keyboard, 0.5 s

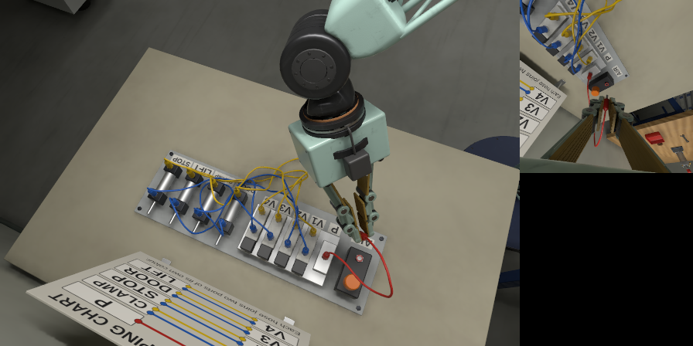R 134 640 148, 26 85 -45, 91 -6 41, 12. Camera 839, -7 92 37, 100 8 0

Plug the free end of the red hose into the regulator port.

> d10 f75 s17 k18 q5 l6 x12
